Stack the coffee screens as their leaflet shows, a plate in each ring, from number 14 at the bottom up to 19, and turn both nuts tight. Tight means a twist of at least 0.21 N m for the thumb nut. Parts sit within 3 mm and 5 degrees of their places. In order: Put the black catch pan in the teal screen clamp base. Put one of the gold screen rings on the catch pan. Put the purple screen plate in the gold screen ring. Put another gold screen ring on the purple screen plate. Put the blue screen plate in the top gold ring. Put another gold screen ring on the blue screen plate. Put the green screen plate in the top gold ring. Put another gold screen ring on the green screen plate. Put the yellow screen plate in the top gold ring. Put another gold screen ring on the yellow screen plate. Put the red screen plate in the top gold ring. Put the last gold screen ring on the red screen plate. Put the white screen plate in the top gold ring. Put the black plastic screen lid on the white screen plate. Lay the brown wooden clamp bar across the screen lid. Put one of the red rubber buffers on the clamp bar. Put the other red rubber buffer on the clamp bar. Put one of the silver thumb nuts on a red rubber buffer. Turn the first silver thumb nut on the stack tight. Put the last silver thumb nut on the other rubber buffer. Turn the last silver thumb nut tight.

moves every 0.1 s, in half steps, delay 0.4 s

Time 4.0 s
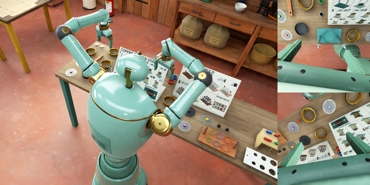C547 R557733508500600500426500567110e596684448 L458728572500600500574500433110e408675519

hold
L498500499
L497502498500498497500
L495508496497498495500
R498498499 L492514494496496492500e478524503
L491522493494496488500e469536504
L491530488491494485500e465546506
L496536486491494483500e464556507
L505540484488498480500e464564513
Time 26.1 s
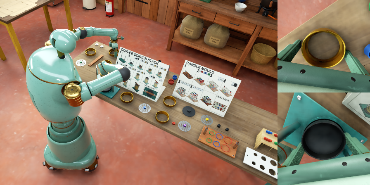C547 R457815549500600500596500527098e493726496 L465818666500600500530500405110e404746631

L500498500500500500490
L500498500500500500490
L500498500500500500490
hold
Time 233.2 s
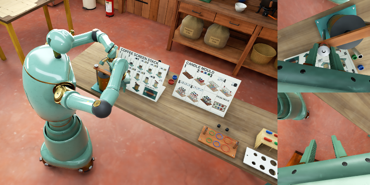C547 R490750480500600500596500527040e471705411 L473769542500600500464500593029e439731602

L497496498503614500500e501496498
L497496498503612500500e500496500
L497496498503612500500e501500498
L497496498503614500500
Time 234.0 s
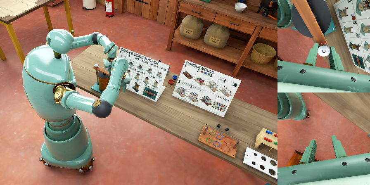C547 R490750480500600500596500527040e472705411 L473769542500600499593500537029e440736601

L497496498500504500500
hold
hold
L497500498
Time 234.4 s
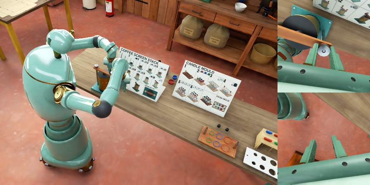C547 R490750480500600500596500527040e471705411 L473769542500600500593500462029e441742599

L497504498500498500515
L497506498500498500512
hold
hold
L497498500500492500500
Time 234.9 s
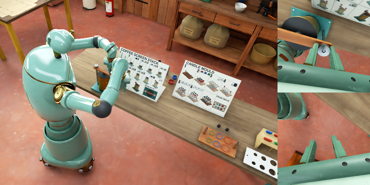C547 R490750480500600500596500527040e472705411 L473769542500600500590500457029e441742599

L498498499498454499500
L500498500498412499500
L500498500500392500500e496464512
L499498502500388500500
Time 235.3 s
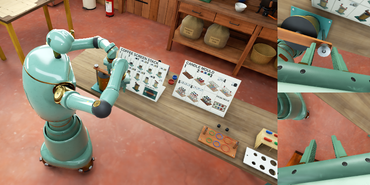C547 R490750480500600500596500527040e472705411 L473770541500600500591500458041e441743599

L500498500498388499500
L498498499498390499500
L498498499498388499500
L499498502497388500500
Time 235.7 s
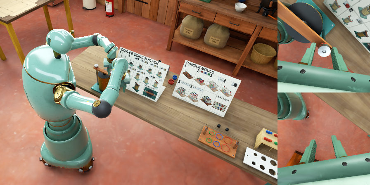C547 R490750480500600500596500527040e472705411 L473769541500600500599500510041e440737601

L499496502497388500500
L499496502498388499500
L498498499498388499500
L498498499498388499500
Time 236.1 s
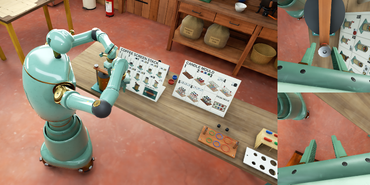C547 R490750480500600500596500527040e472705411 L473769541500600501559500581041e438727603

L500498500499390502500
L499498502499390502500
L499498502498388499500
L497498500498388499500
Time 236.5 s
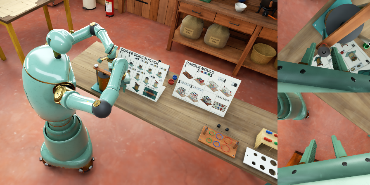C547 R490750480500600500596500527040e472705411 L473769541500600500478500598041e436716603

L498498499500388500500
L500498500500388500500
L499498502498388499500
L499496502498388499500e480450474
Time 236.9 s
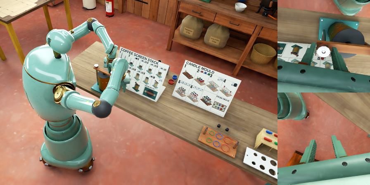C547 R490750480500600500596500527040e472705411 L473769541500600500413500550041e433706601

L497496500497388500500
L498498499498388499500e485466478
L500498500500388500500e493486489
L499498502500388500500e500498497
